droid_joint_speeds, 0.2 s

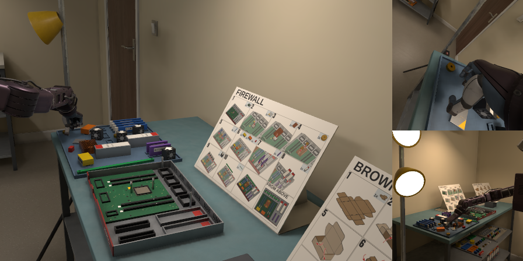R joints 69 -5 -94 66 73 -43 -3, 466 225 26, 0 0 -100, 25 97 0, 32, tips 13 9 92, 12 70 92, 5 37 62, -8 34 55, -18 33 50. Torso joints 709. Base. Camera 530 -1205 554, 27 90 -34, 96 -28 4

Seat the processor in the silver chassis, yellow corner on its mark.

[0.16, 0.08, 0.09, 0.22, 0.03, -0.16, 0.12, 0.60, 0.000, 0.000, 0.000, 0.000, 0.000, 0.000, 0.000, 0.000, 0.000, 0.000, 0.000, 0.000, 0.000, 0.000, 0.000, 0.000, 0.000, 0.000, 0.00]
